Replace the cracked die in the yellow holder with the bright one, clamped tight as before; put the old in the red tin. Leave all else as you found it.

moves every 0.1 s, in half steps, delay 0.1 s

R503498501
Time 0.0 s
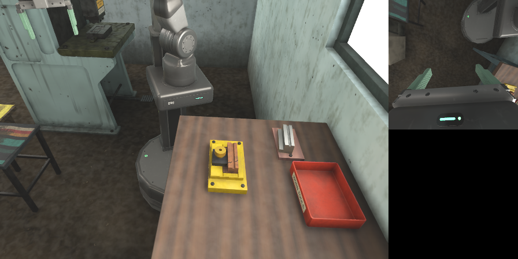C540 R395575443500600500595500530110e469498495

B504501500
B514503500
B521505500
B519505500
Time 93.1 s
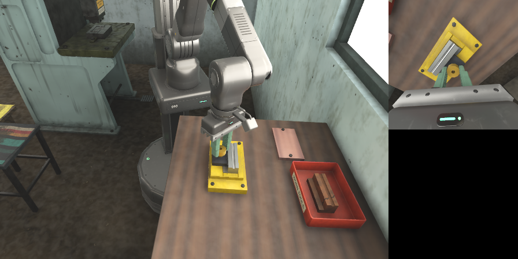C540 R518631375500600500421500438029e509514447

R501500502500500500511
hold
hold
hold
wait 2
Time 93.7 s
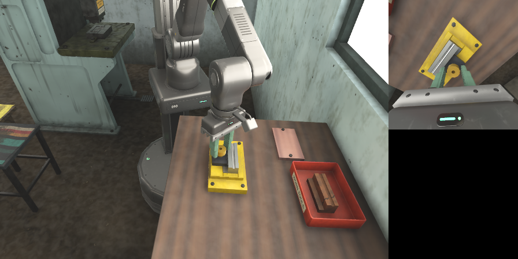C540 R518631375500600500421500438040e509514447

R498498501499494498500
R498498501499472498500
R499498503500444500500
R499498503500418500500
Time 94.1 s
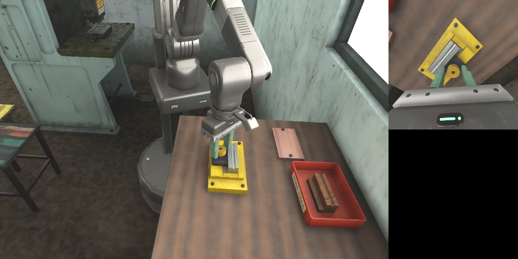C540 R518631375500600500427500431040e509514447

R499498503500400500500
R498498501500392500500
R501498502500390500500
R499500503500390500500
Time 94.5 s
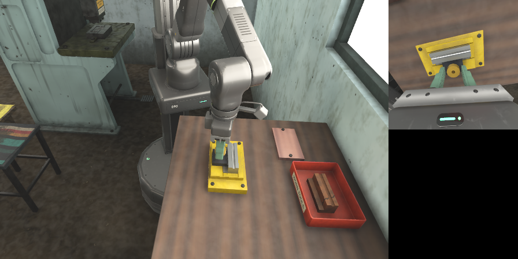C540 R518631375500600500500500400040e509514447

R499500503500390500500
R498498501499390498500
R500498500499390498500
R501498502500390500500
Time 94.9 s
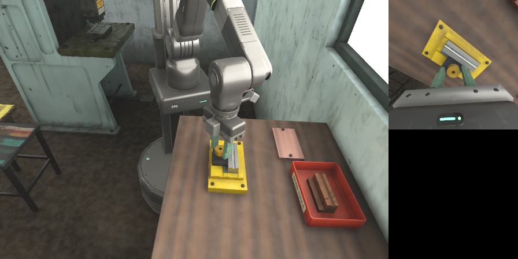C540 R518631375501600500574500433040e509514447

R501498502498390501500
R499498503500390500500
R499498503500390500500
R498500501500390500500
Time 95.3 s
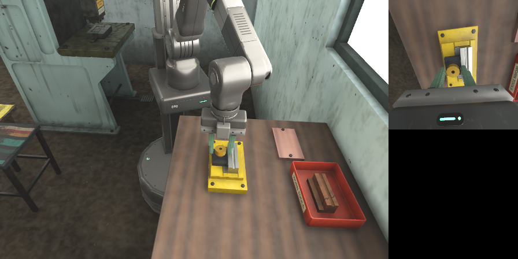C540 R518631375500600500600500499040e509514447

R499498503500390500500
R499498503500390500500
R501498502500390500500
R501498502500390500500
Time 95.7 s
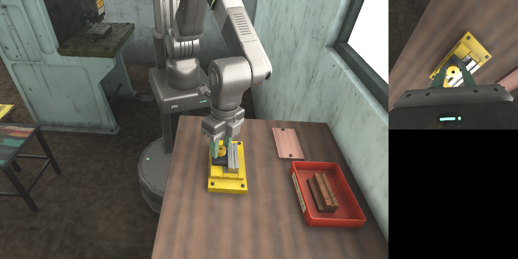C540 R518631375500600501560499580040e509514447

R498498501498390501500
R498498501497390499500
R499500503500390500500
R501500502500392500500
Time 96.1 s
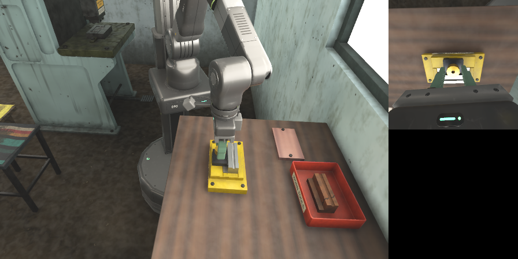C540 R518630375500600500491500600040e509514448

R501498502500390500500
R499498503500390500500
R498498501500394500500
R498498501500408500500
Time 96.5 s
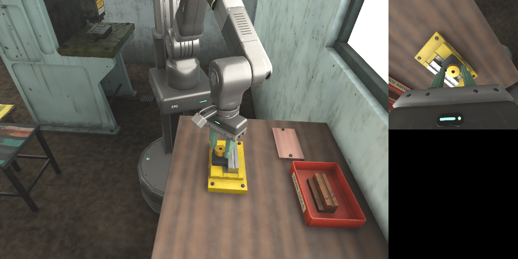C540 R518631375500600500415500552040e509514447

R501498502500430500500
R501498502499462498500
R499498503499486498500
R499498503500498500500
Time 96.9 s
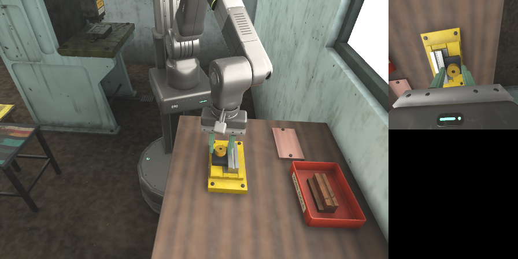C540 R518630375500600500401500513040e509514447

R499500503500502500460
R500500500
R498498501500500500500
hold
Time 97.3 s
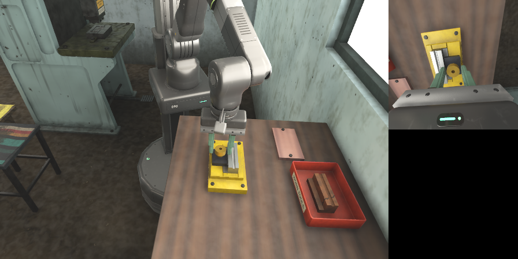C540 R518630375500600500401500512029e509514447

hold
hold
R499498503500528500500
R499498503500558500500
R499498503500584500500
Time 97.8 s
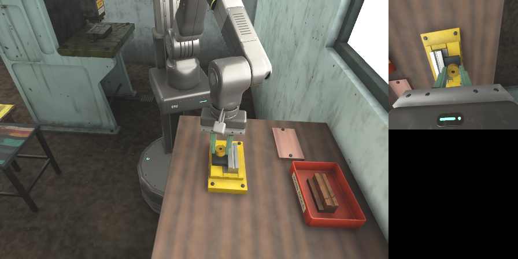C540 R518631375501600500403500526029e509514447

R499498503500600500500
R499498503500608500500
R499498503500610500500
R499498503500610500500
